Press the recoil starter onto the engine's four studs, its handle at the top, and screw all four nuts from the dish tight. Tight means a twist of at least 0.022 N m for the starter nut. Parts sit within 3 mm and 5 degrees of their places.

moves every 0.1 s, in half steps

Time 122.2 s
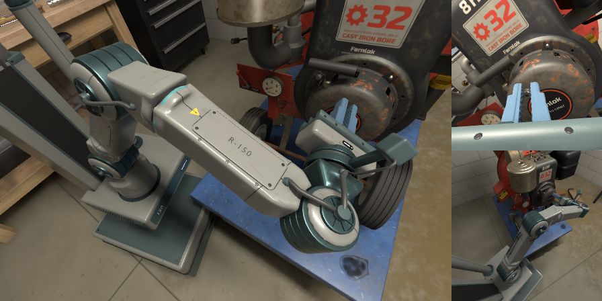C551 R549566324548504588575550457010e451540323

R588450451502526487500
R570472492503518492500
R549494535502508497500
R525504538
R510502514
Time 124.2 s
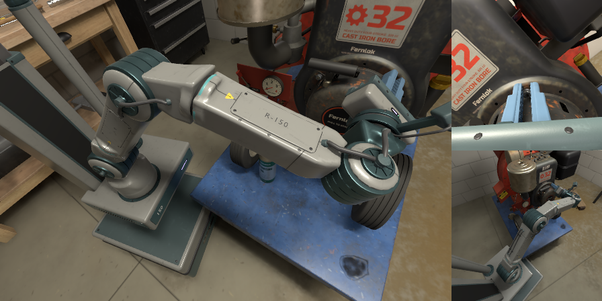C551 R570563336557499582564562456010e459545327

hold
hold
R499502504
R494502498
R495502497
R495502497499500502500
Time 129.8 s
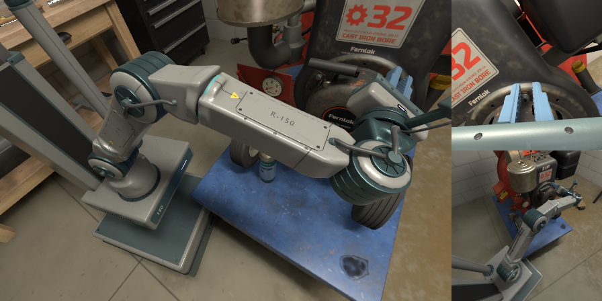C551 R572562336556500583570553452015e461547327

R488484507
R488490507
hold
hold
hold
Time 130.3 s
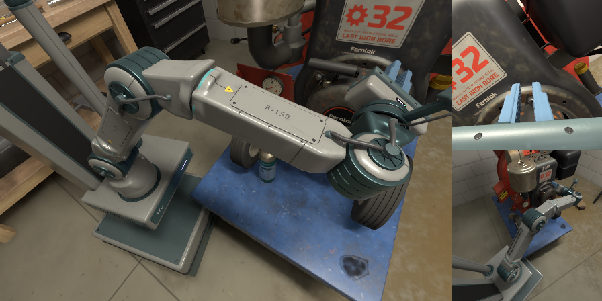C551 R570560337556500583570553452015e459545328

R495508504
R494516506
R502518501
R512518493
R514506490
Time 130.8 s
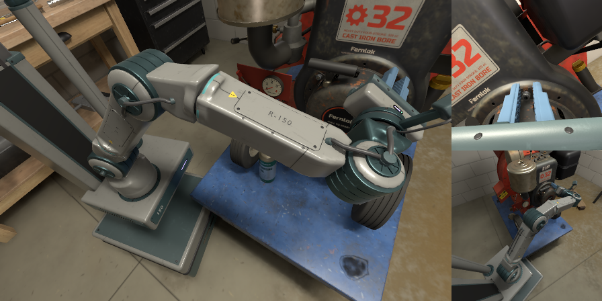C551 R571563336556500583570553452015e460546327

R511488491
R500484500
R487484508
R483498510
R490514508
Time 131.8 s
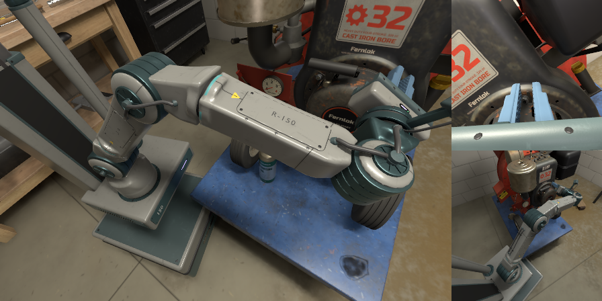C551 R572562336556500583570553452015e461547327

R487484508
R485498512
R490514508
R503518499
R509518494
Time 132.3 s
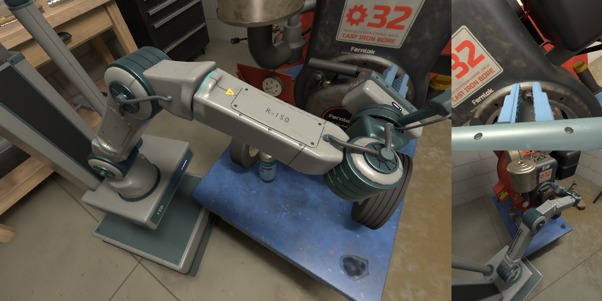C551 R571562337557500582570553452015e460545328

R513504492
R511486491
R501484498
R487484508
R485498512
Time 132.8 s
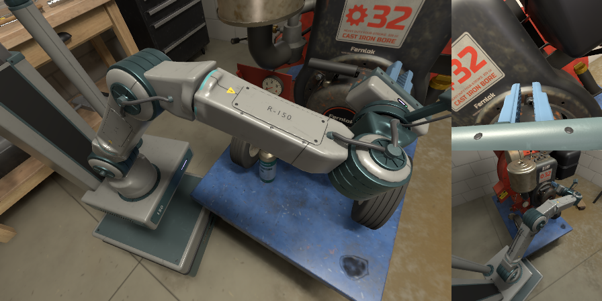C551 R570560337556500583570553452015e460545327

R490514508
R501520498
R510518492
R514504490
R512488493
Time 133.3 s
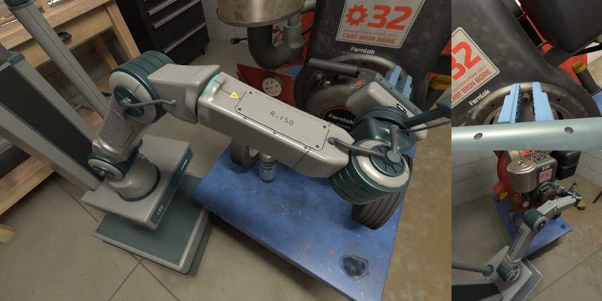C551 R572562336556500583570553452015e461546327

R500486500
R487484508
R483498510
R490514508
R503518499
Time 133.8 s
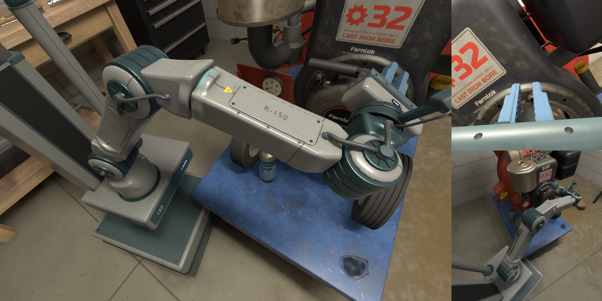C551 R570561337557499582570553452015e459544328

R512520493
R514506490
R510486492
R500484500
R487484508
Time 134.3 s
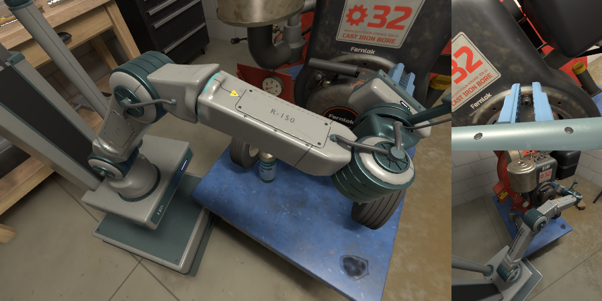C551 R571560337556500583570553452015e461546327

R486498510
R490514508
R502520501
R511518495
R514504490
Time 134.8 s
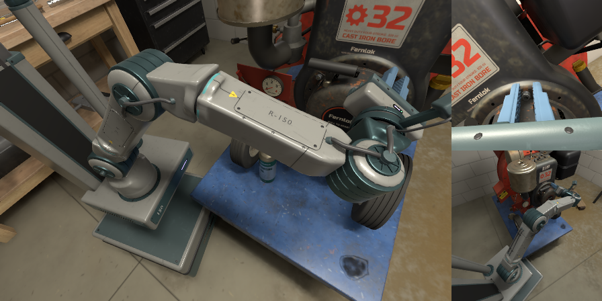C551 R571563337556500583570553452016e460546327

R511486491
R501484498
R487484508
R488490507
hold
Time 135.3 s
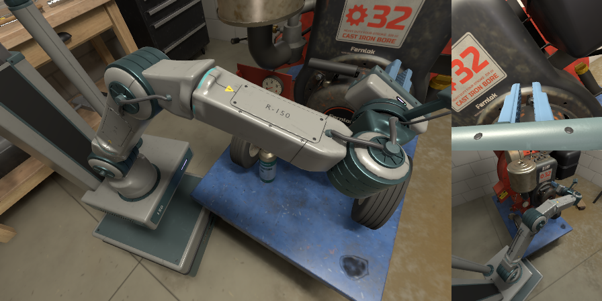C551 R571560337556500583570553452015e460545328

R500500500
hold
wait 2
R495510504
R494518506
R503518499
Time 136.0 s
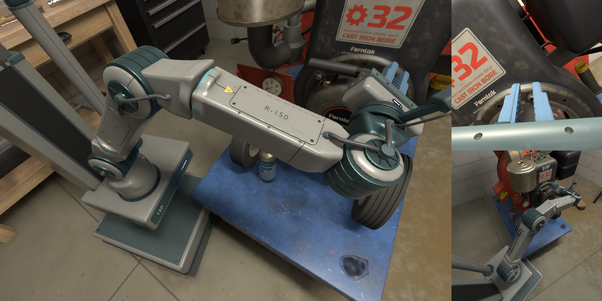C551 R570561337557500582570553452015e459544328

R512518493
R513504492
R510488492
R501484498
R487484508
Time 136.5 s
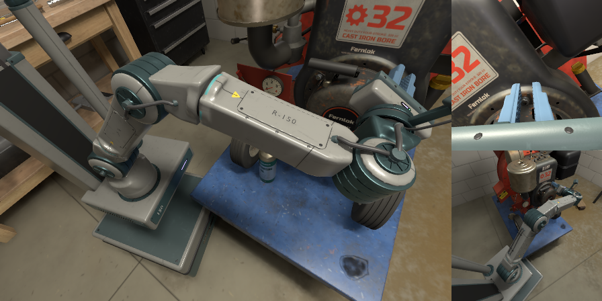C551 R572561336556500583570553452015e461547327

R483498510
R490514508
R503518499
R511518495
R513504492
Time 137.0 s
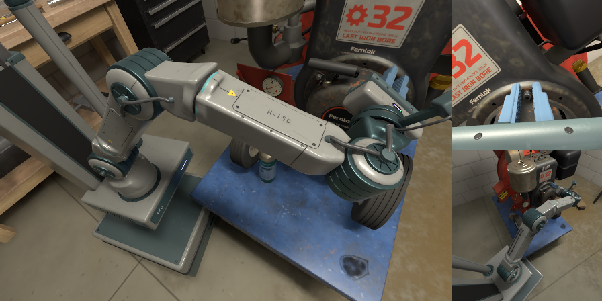C551 R571563337557500582570553452016e460546327

R511488491
R501484498
R487484508
R485498512
R490514508
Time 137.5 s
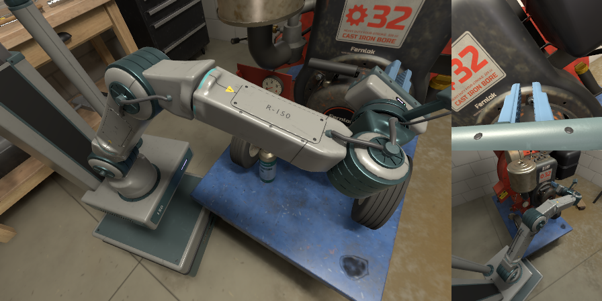C551 R570560338556500583570553452015e459545328

R503518499
R511518495
R513504492
R510488492
R501484498
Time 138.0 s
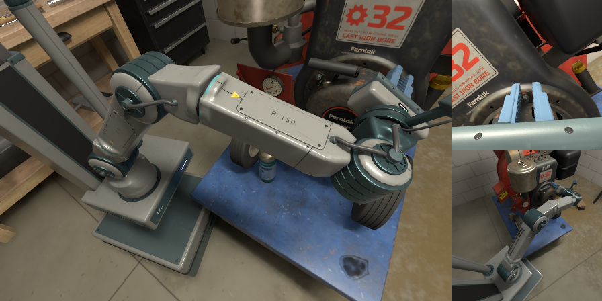C551 R572562336556500583570553452015e461547327

R487484508
R483498510
R488514507
R503518499
R512520493
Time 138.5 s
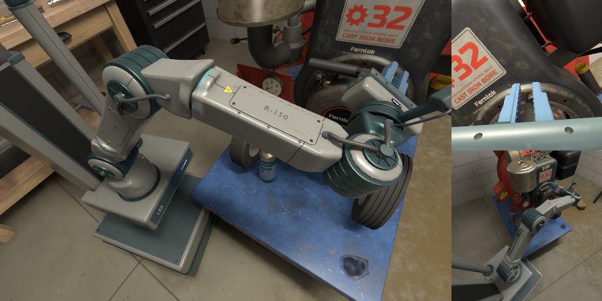C551 R570561338557499582570553452015e459545328

R514510490
R510486492
R501484498
R487484508
R483498510
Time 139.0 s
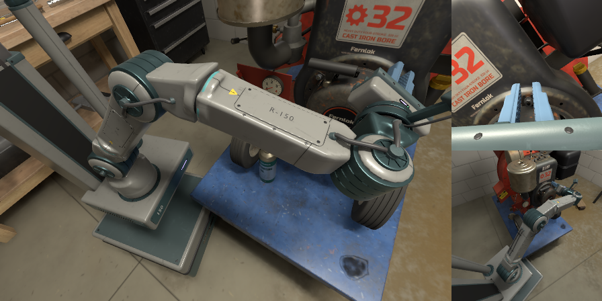C551 R571560337556500583570553452015e460545327

R490514508
R503520499
R512520493
R514508490
R511488491498500499500
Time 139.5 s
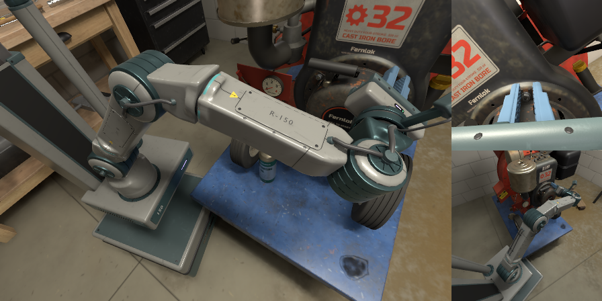C551 R571563337556500583570553452016e461546327

R505488496494500494500
R492490504492500487500
R487502508491500484500
R490514508490500486500
R494514506494500491500
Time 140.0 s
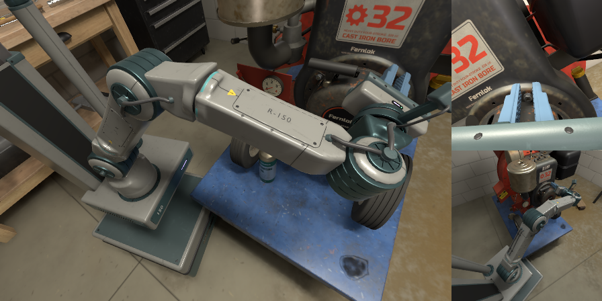C551 R571562337556500583575542449015e460545328

hold
hold
hold
R500502500500500500494
hold
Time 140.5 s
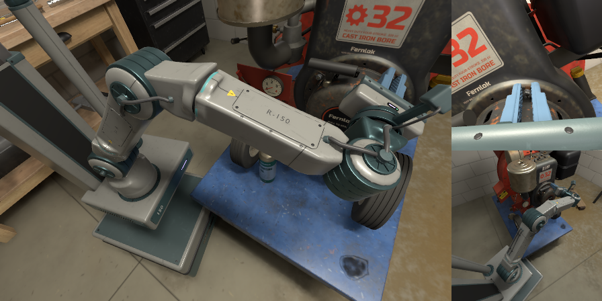C551 R570563338556499583576541449011e460545328

R500500500500500500495
hold
R500500500499500502495
hold
hold
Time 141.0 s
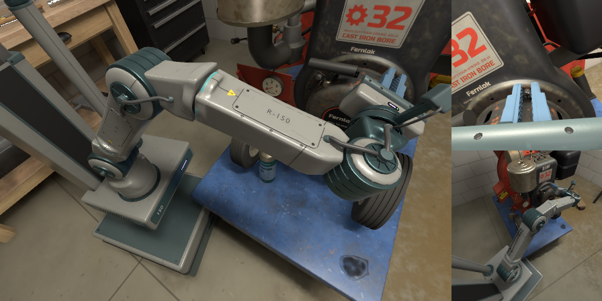C551 R570563338556500583575541448011e460545328

R500500500518500524500
R501502498532500546500
R500500500524500536500
hold
hold
